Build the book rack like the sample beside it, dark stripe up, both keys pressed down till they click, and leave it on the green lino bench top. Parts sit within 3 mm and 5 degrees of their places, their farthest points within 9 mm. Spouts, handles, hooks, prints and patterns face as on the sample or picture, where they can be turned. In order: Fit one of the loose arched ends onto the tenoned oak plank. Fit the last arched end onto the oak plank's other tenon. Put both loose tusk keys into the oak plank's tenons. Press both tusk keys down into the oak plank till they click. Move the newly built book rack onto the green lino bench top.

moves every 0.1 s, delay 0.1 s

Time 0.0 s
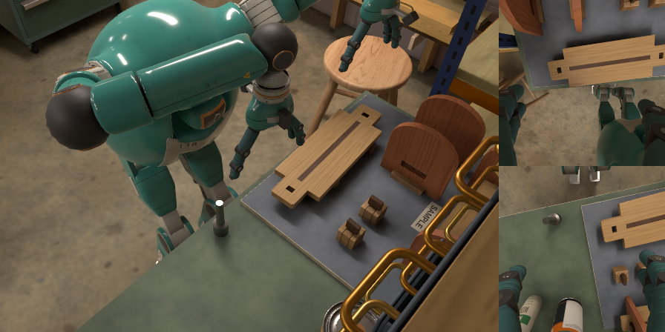C550 R511667396501600499579500561126t500425646i512574647m488574647e441624374 L567659461500600500421500438127t500575645i512426647m488426647e578630528

hold
B498502502
B494508506
B489517511
B483524515
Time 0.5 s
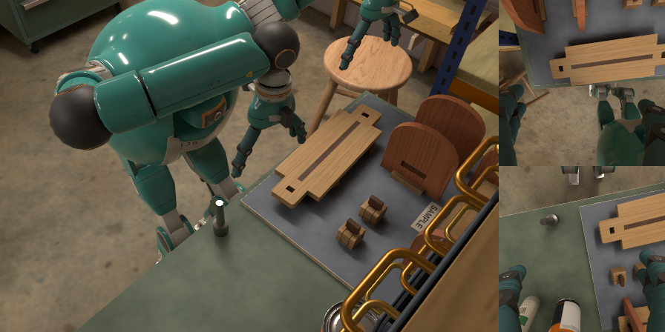C550 R512668398501600500579499562126t500425646i512574647m488574647e442624375 L568659464500600501422501437127t500575645i512426647m488426647e578630531

B480529519
B478531521
B479529520
B481526517
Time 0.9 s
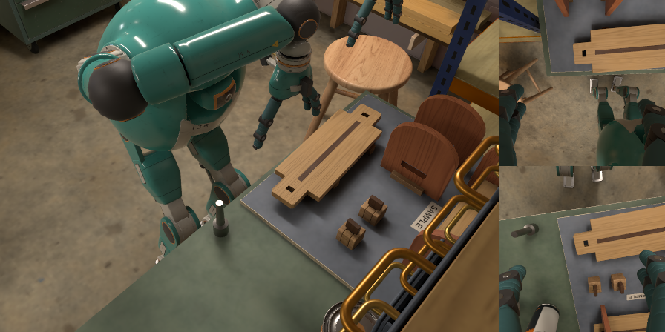C550 R522667418501600499575500566126t500425646i512574647m488574647e452624389 L574659486500600500426500433127t500575645i512426647m488426647e580630551

B485521514
B490513509
B496505504
hold
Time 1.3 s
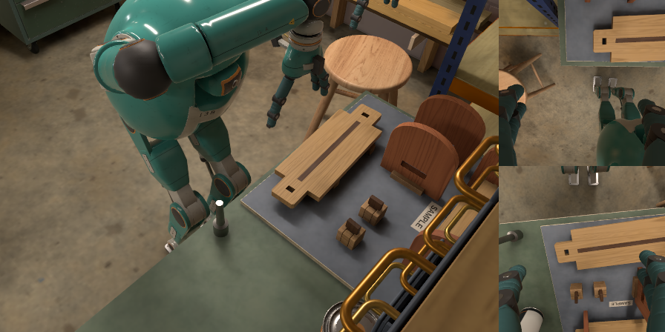C550 R527667431501600499572500569126t500425646i512574647m488574647e460624400 L577659501500600500428500430127t500575645i512426647m488426647e580630568

hold
hold
hold
hold
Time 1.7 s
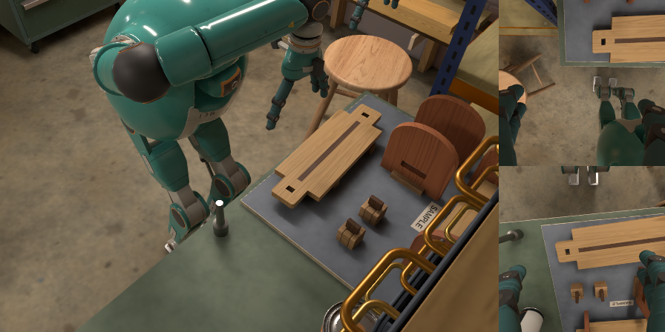C550 R527667429501600500572500569126t500425646i512574647m488574647e460624400 L576659499500600500428500430127t500575645i512426647m488426647e580630568

hold
hold
Lt500502499i500498499m500498499
Lt500509495i500491496m500491496
Lt500518488i500481489m500481489
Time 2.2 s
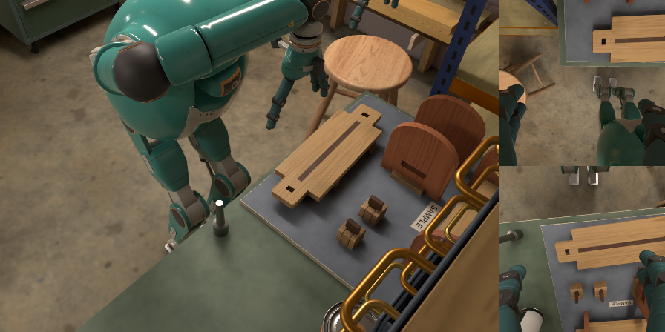C550 R527667429501600500572500569126t500425646i512574647m488574647e460624400 L576659500500600500428500430127t500575645i512426646m488426646e580630568

Lt500524483i500476485m500476485
Lt500520484i500479485m500479485
Li500487490m500487490
Lt500504495
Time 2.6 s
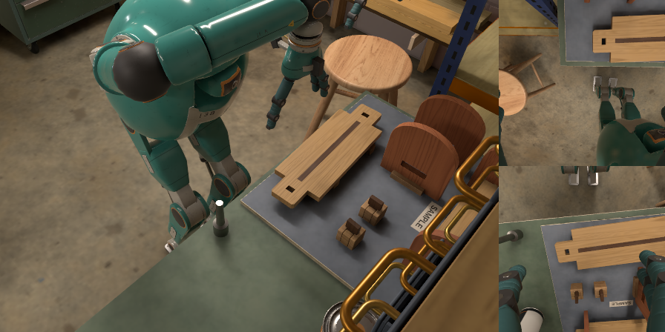C550 R527667429501600500572500569126t500425646i512574647m488574647e460624400 L576659500500600500428500430127t500598630i512403633m488403633e580630568

hold
hold
R503500500t500508500i500492500m500492500 L499502497500497501500t500492507i500509505m500509505
R507501500500500499500t500512500i500488500m500488500 L498506493500494502500t500488510i500513508m500513508
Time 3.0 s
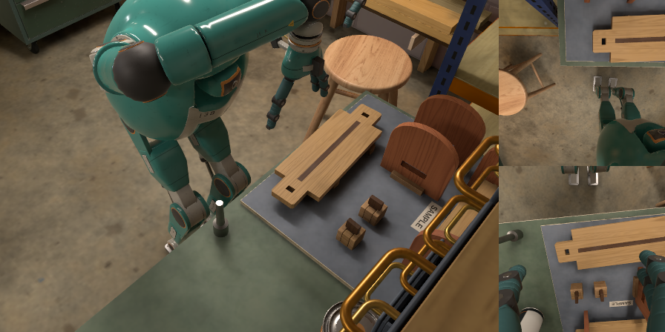C550 R527667429501600499572500569126t500425646i512574647m488574647e460624400 L576659500500600500428500430127t500601626i512398629m488398629e580630568

R514503499499499498500t500511500i500489500m500489500 L496511486500489503500t500488510i500513508m500513508e506503489
R520504499499499497500t500509499i500490499m500490499 L494516479500483505500t500489509i500512508m500512508e509506484
R529505499499499495500t500507500i500489500m500489500 L492521471500478507500t500496503i500505503m500505503
R535506498498499494500t500506500i500489500m500489500 L490524467499474508500t500494504i500506503m500506503
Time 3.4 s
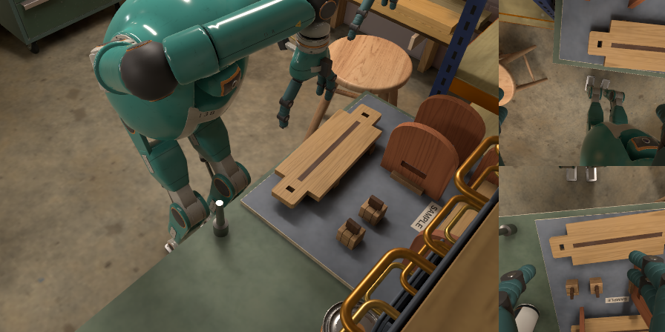C550 R533668429503600499572499570106t500438646i512561647m488561647e463625401 L574663494495600500441497419127t500589636i512411637m488411637e582631564

R539506498498499493500t500506500i500488500m500488500 L490526466499473508500t500497502i500502502m500502502
R542507499498499493500t500507500i500489500m500489500 L490527466500472509500t500497502i500503502m500503502
R544507499498499493500t500507500i500489500m500489500e524505515 L489526465500472509500t500497502i500502502m500502502
R543507499497499492500t500508500i500488500m500488500 L489526466499472508500t500494503i500504502m500504502
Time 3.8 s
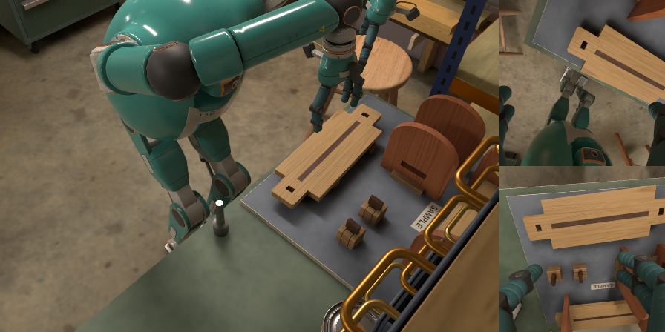C550 R549671428512599496570494571084t500446646i512547647m488547647e473628406 L570674479484599496478492403127t500584640i512416640m488416640e585631555

R543506501497498492500t500508500i500488500m500488500 L489526467499472508500t500482507i500513505m500513505
R543507503498498492500t500509500i500488500m500488500 L489528468499472508500t500498501i500502501m500502501e502501484
R544506506498499492500t500509500i500488500m500488500 L489530469499472508500t500491504i500508504m500508504
R542506507497499493500t500509500i500495500m500495500 L489531473499472508500t500507498i500496500m500496500
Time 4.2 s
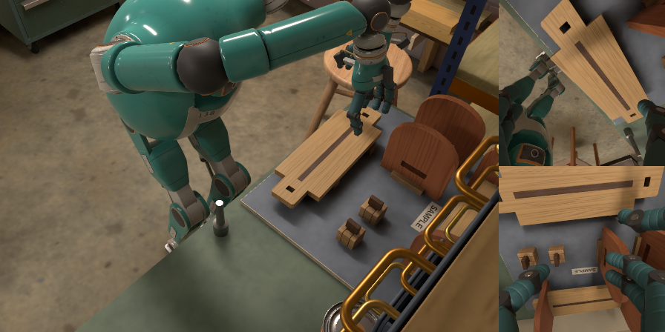C550 R569674428523597493568489573062t500455646i512534647m488534647e484632413 L565686465476596487520492402127t500573645i512424644m488424644e586632546

R540506508497499493500t500512500i500495500m500495500 L489534476499472509500t500507497i500496498m500496498
R538505508498499493500t500512500 L488535478499473509500
R530504507499499494500t500503499i500496499m500496499 L489531481500476507500i500497498m500497498
R523502505499499495500t500512497i500489497m500489497 L491525485500480506500e500501489
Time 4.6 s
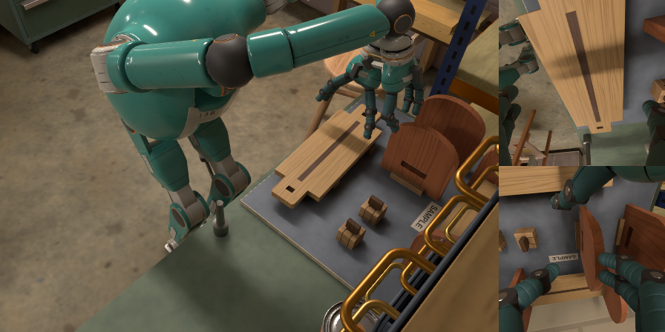C550 R586676431532594490566485574042t500467646i512526647m488526647e495637424 L560701453472593475559496419127t500581642i512421643m488421643e588635540

R515501503499499497500t500504499i500497499m500497499 L494517490500487504500
R509501502t500513497i500493498m500493498 L496510495499492502500
R504500501499500499500t500499501i500505501m500505501 L499504498
L500501500500499500500
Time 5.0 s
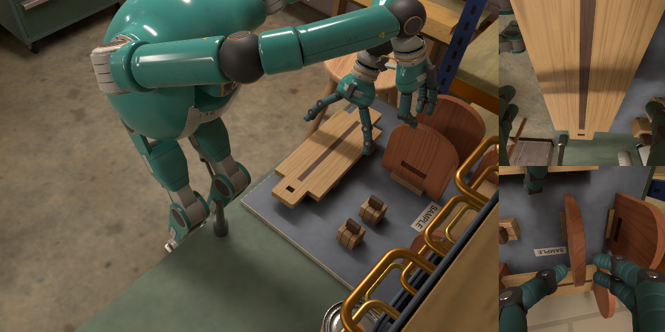C550 R594677433536593490564483575027t500476644i512520645m488520645e500640430 L557709448472591469575500434127t500582641i512419642m488419642e588635537

R500500500i500506502m500506502 L500500500
Ri500503501m500503501
R500501500
R501505499 L500502499
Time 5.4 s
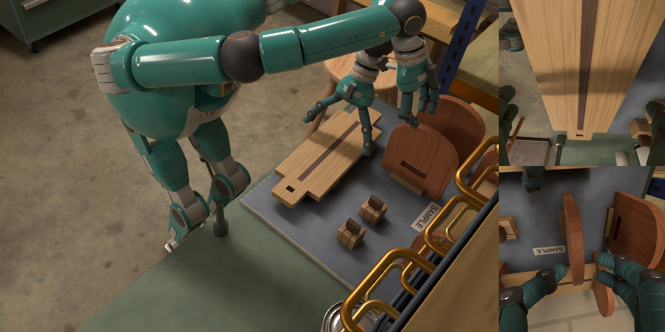C550 R594677433537592489564483575034t500474645i512525647m488525647e500640431 L557709448473591469576500435127t500582641i512419642m488419642e588635537

R502510498e501502499 L500504498
R503520496e502506496 L499508497
R505529495e502511494 L498512496
R506535494 L496516495
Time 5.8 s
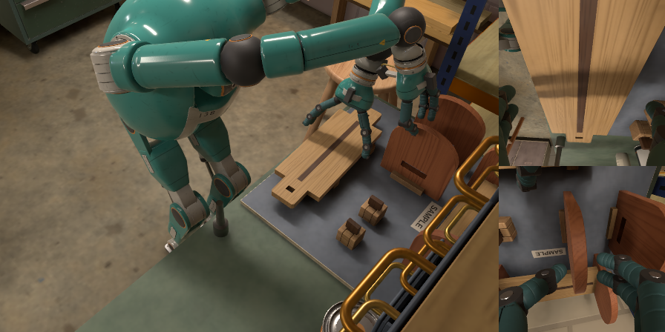C550 R595683432537592489564484575034t500474645i512525647m488525647e500641430 L556712448473591469576500434127t500582641i512419642m488419642e588635535

R506536494 L495517494
R505531495 L496515494
R504525496 L497512496
R503516498 L498507498
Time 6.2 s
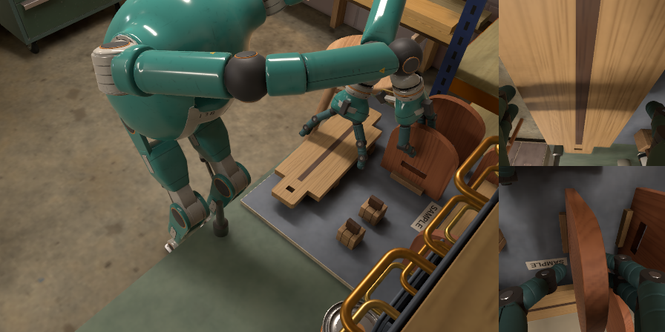C550 R597698429537592489564483575034t500474645i512525647m488525647e502649427 L555718445473591469575500434127t500582641i512419642m488419642e588638531

R502510499 L499503499
hold
R500501499 L500501500
hold
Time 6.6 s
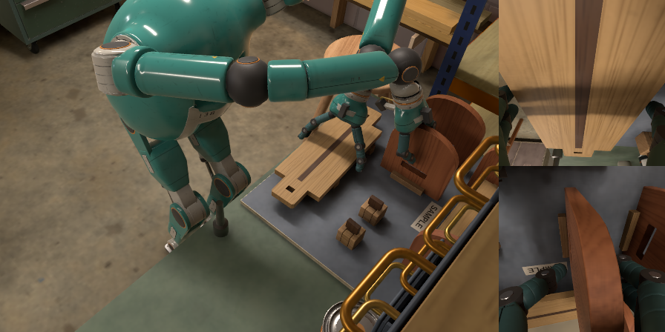C550 R598701429537592489564483575034t500474645i512525647m488525647e502652427 L554720445473591469575500434127t500582641i512419642m488419642e588638529

hold
Rt500503500i500496500m500496500 Lt500494503i500503502m500503502
Rt500504500i500495500m500495500 Lt500494504i500504503m500504503
Rt500504500i500495500m500495500
Rt500504500i500495500m500495500 Lt500497502i500505503m500505503
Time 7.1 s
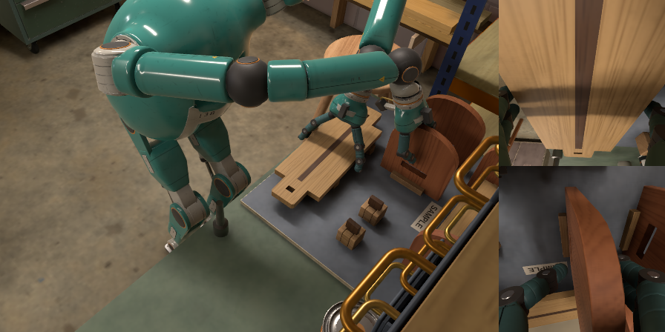C550 R598701429537592489564483575029t500476645i512522647m488522647e502652427 L554720445473591469575500434127t500578643i512421643m488421643e589638529

Rt500504500i500495500m500495500 Lt500497501i500506502m500506502
Rt500504500i500495500m500495500 Li500507502m500507502
Rt500504500i500495500m500495500 Lt500498500i500501500m500505501
Rt500504500i500495500m500495500 Lt500500499i500498499m500505500
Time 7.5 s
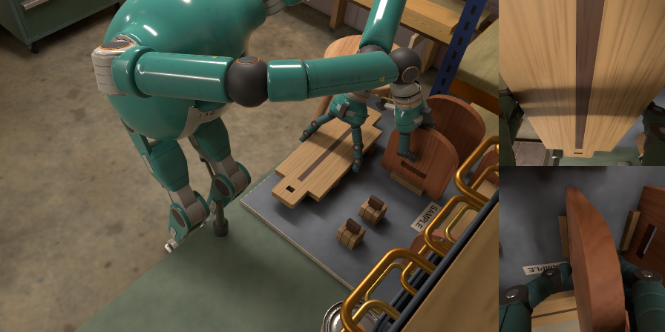C550 R598701429537592489564483575019t500481645i512517647m488517647e502651427 L554720445473591469575500434127t500575645i512426646m488427646e589638529

Rt500504500i500495500m500495500 Lt500502499m500505500
Rt500501500i500499500m500499500 Lt500494503i500508503m500506502
Rt500511495i500491496m500491496 Lt500478507i500520505m500515504
Rt500523489i500483492m500483492 Lt500463508i500530506m500525505
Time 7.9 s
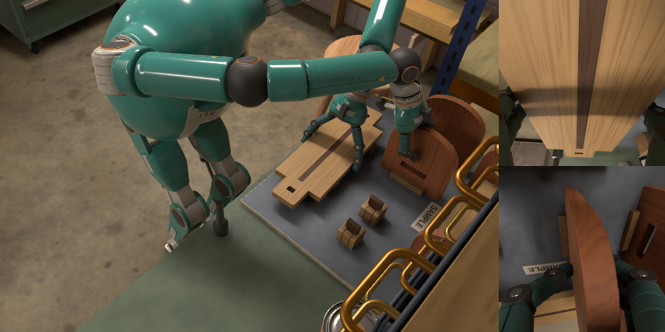C550 R598701429537592489564483575014t500482646i512514647m488514647e502651427 L554720445473591469575500434127t500575645i512426646m488431646e589638529

R500500500t500530483i500477488m500477488 L500500500500500501500t500461506i500529504m500529504
R500496500t500528484 Lm500530504
R500491500t500528484i500477489m500477489
R500483500 Lm500531504
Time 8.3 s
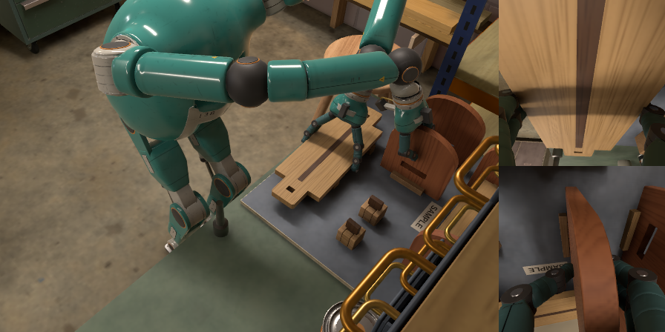C550 R598701429537592489564484575011t500485644i512513646m488513646e502651427 L554720445472591468575500434123t500571647i512431647m488431647e589638530

R500476500 Li500529505
R497470496
R492469491499500501500
R485471480
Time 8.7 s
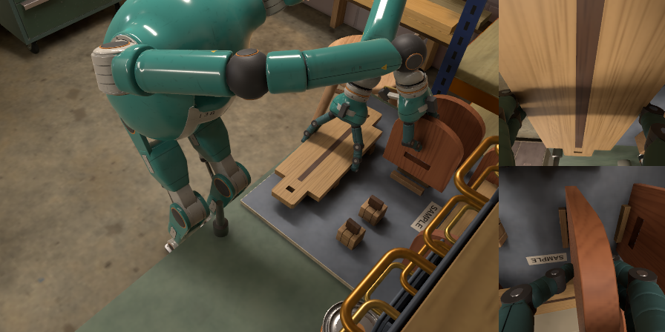C550 R598692428537592489564483575011t500485644i512513646m488513646e502648429 L554720445473591468575500434123t500571647i512431647m488431647e589638530

R477477473e479481473
R470485466499500500500e472482463 L500498500
R466491464e467487460 L500495500
R461497467500500501500e463491460 L503493500500501501500
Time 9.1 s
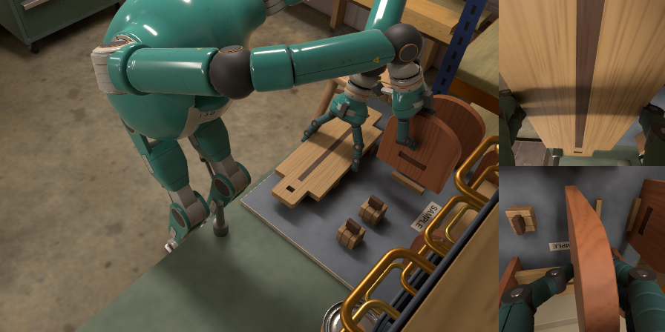C550 R588682417536592488564485575011t500485644i512513646m488513646e494640419 L554720445472591468575500434123t500571647i512431647m488431647e589638530

R457499472e459491462 L507491500498502501500
R452499481499500501500 L510493501497503502500
R449499488 L511494501497504503500
R447500494 L509497501498503502500
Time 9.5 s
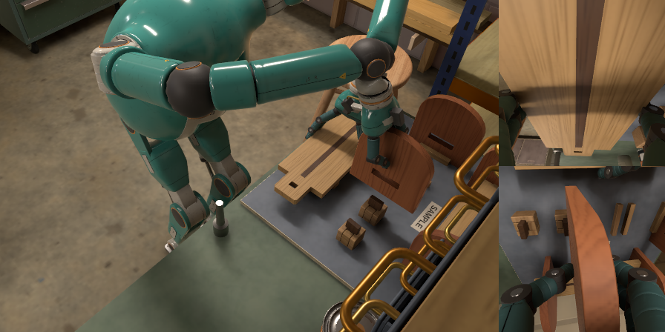C550 R570681405536593487564486575011t500485644i512513646m488513646e476636402 L557717445470590467574500432123t500571647i512431647m488431647e589639532

R447500496500501502500 L506498501498502501500
R446499496e452494483 L503499501
R446499497499500501500e451495486
R447501498e452498489
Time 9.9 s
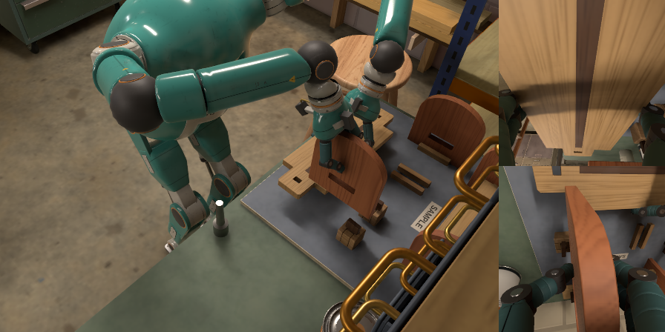C550 R547681403535593486565487575011t500485644i512513646m488513646e455634392 L560717445467588466571500430123t500571647i512431647m488431647e591642535

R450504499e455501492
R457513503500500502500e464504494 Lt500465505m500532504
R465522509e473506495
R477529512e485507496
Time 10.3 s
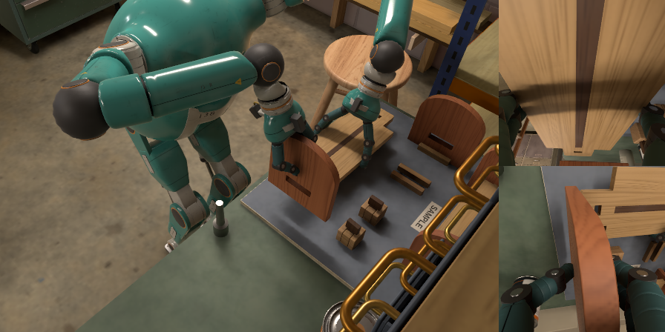C550 R526684403534593485565488575011t500485644i512513646m488513646e435634388 L560716445467588466571500430123t500571647i512431647m488431647e591642535

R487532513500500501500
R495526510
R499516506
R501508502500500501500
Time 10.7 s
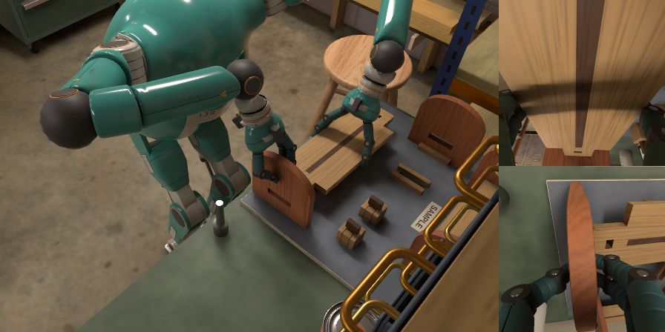C550 R519696407533593485565489575010t500485644i512513646m488513646e431638387 L560717445467588466571500430123t500571647i512431647m488431647e591642535

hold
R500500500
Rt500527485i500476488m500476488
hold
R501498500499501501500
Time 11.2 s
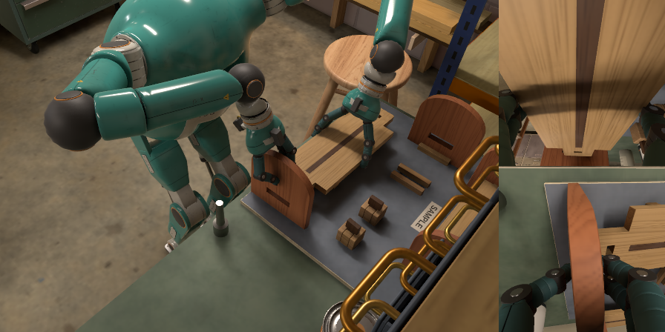C550 R519698408532593485565490575010t500485644i512513646m488513646e432638386 L560716445467588466571500430123t500571647i512431647m488431647e591642535

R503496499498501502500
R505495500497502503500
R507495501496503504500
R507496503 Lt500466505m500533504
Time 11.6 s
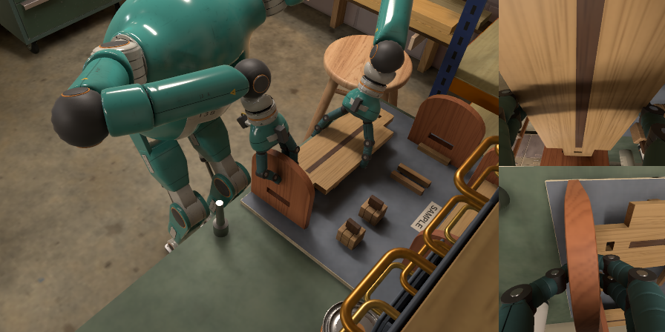C550 R521696408528594481567495574010t500485644i512513646m488513646e435637387 L560716445467588466571500430123t500571647i512431647m488431647e591642535

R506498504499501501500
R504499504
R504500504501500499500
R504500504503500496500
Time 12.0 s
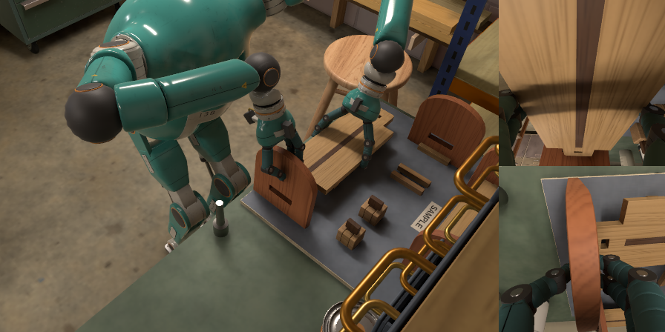C550 R523696409526594479568497573010t500485644i512513646m488513646e441636388 L560716445467588466571500430123t500571647i512431647m488431647e591642535

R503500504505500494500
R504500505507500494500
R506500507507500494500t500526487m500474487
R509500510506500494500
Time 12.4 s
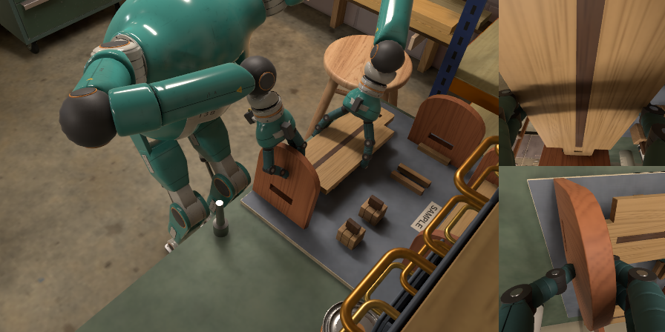C550 R525696411533593485568487572010t500487643i512513647m488515648e438637387 L560717446467588467571500430123t500571647i512431647m488431647e591642535

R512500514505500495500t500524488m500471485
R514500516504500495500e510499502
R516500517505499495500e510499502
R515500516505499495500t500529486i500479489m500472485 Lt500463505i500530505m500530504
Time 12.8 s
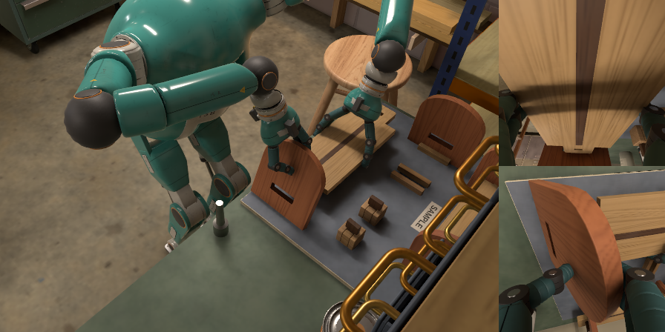C550 R529696415537592489568481571013t500483644i512511647m488514648e440638387 L561717446467588467571500430123t500571647i512431647m488431647e591642535

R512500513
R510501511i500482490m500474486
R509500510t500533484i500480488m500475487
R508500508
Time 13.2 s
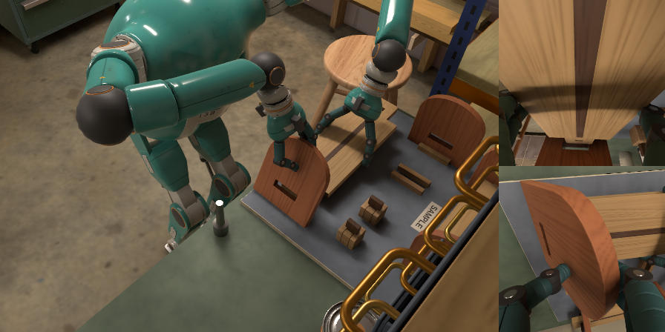C550 R531697418536592488568482571015t500479644i512509646m488513647e445637388 L561717446467589467571500430123t500570647i512431647m488431647e591642536

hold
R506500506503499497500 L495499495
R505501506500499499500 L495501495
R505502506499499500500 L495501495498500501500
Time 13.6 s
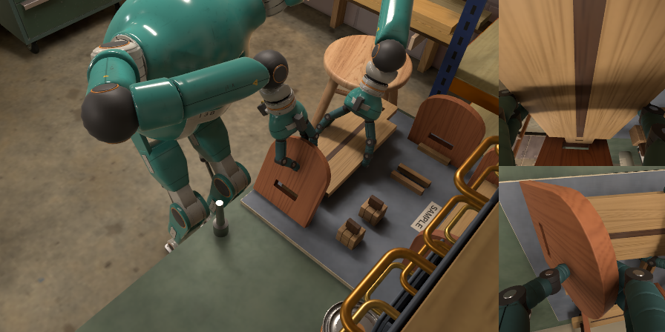C550 R532697418534593486569485571015t500479644i512509646m488513647e447636389 L561717446467589467571500430123t500570647i512431647m488431647e591642536

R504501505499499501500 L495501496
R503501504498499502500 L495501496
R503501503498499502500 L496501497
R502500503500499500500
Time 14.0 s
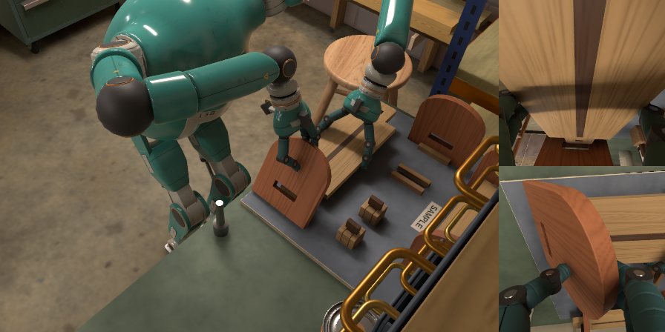C550 R532698419528594479569496572015t500480644i512509646m488513647e452635391 L560718446466588466571500430123t500570647i512431647m488431647e591643535

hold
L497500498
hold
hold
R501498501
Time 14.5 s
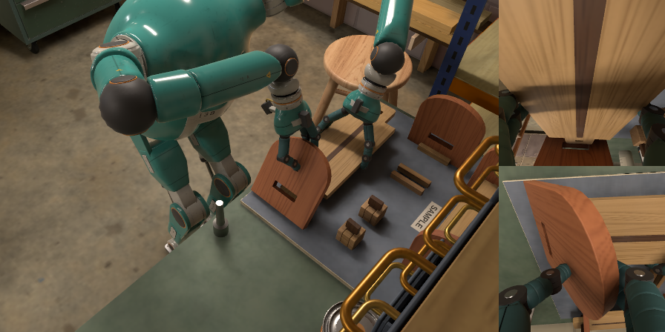C550 R532698419527594479569497572015t500480644i512510646m488513647e454635392 L560718446467588466572500430123t500570647i512431647m488431647e591643535

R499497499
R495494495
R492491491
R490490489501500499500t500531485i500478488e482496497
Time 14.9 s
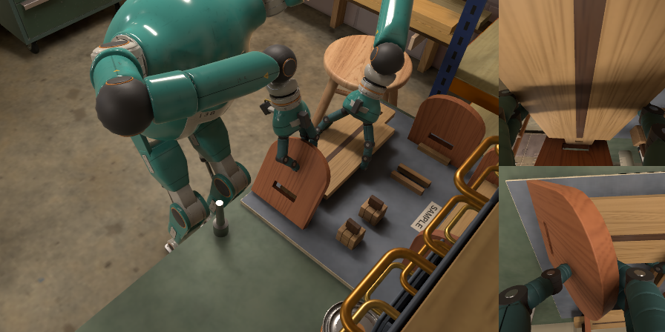C550 R531697417527594479569496573014t500481644i512510646m488514647e451635391 L560718445466588466572500430123t500570647i512431647m488431647e591643535

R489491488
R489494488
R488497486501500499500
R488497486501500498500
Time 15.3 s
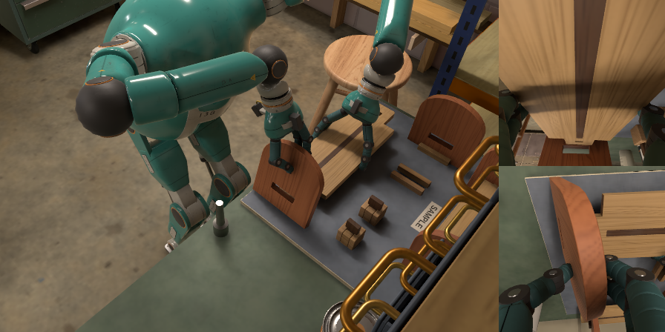C550 R527694412528594480569495573011t500483644i512511646m488512646e444634389 L560718445466588465571500430123t500570647i512431647m488431647e591643535

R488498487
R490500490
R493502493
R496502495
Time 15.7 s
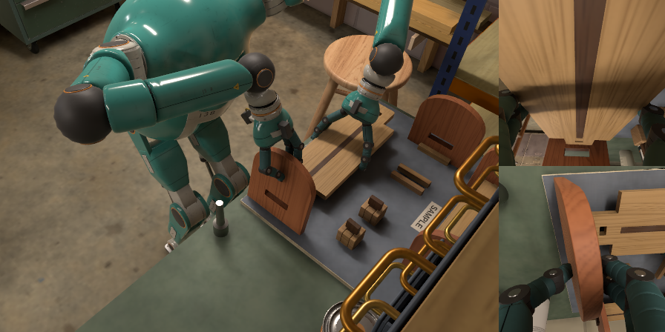C550 R522693407530594481568493573011t500483644i512510646m488512646e436636387 L560718445466588466571500430123t500570647i512431647m488431647e591643535

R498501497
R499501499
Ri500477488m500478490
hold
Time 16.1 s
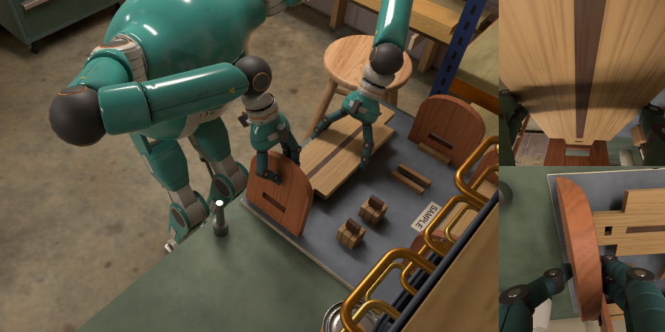C550 R521694406530594481569493573011t500483644i512510645m488512646e435636387 L560718445466588466571500430123t500570647i512431647m488431647e591643535

hold
R498502498t500516494i500488495m500488496
R496502497501499499500t500499500i500499500m500499500
R494502495t500498500i500501500m500501500
R492503493502499499500t500497500i500502500m500503500
R492505494502498498500t500497500i500503500m500504500
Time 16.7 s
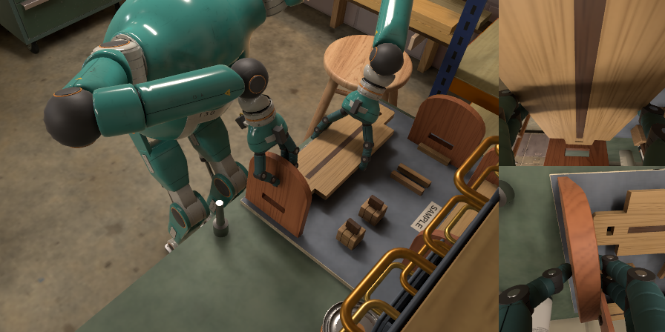C550 R519694404531593482568492573014t500481645i512512646m488513646e432637387 L560718445466588466571500430123t500570647i512431647m488431647e591643535

R493507496502498497500t500495500i500509500m500508500
R494511499503498497500t500495500i500509500
R495514501503498497500t500497500
R496513502502498498500t500501500m500503500
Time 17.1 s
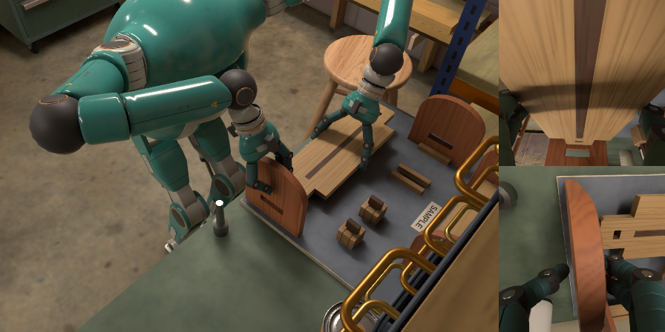C550 R516697403535593486565487574025t500476645i512518646m488519646e426640386 L560718445466588466571500430123t500570647i512431647m488431647e591643535

R497508502502499499500
R498504502
Rt500500501i500500501
R500500500
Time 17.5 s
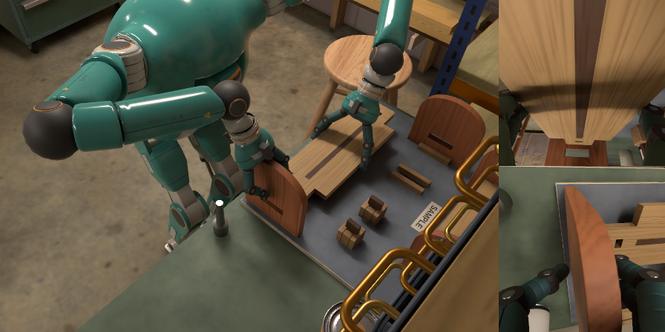C550 R515701403537592489564484575028t500477645i512522646m488522646e423642385 L560718445466588466571500430123t500570647i512431647m488431647e591643535

hold
hold
hold
hold
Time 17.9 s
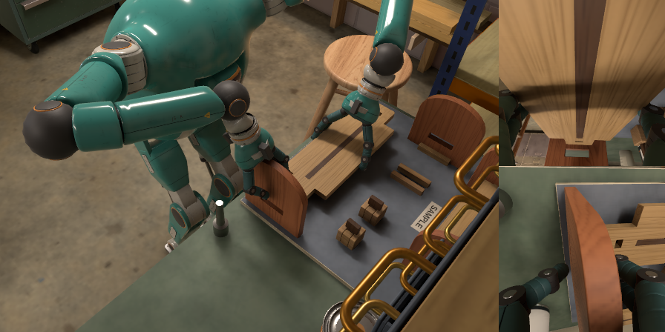C550 R515702403537592489564484575029t500476646i512522647m488522646e423642385 L560718445466588466571500430123t500570647i512431647m488431647e591643535

Rt500505500i500495500m500496500
Ri500494500
Rt500505500i500494500m500495500
Rt500505500i500494500m500495500
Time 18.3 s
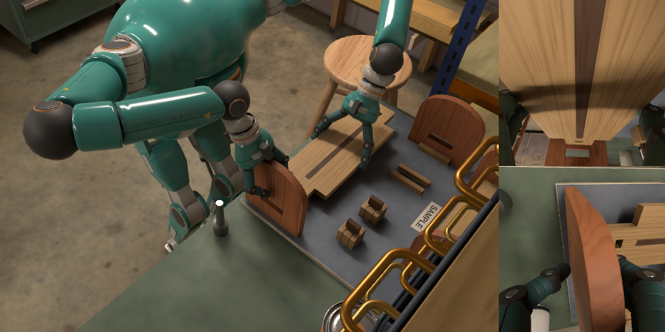C550 R515702403537592489564484575023t500480646i512519647m488520646e423642385 L560718445466588466571500430123t500570647i512431647m488431647e591643535

Rt500505500i500494500m500495500
Rt500505500i500494500m500495500
Rt500500499i500499499m500495500
Rt500507497i500493497m500496498
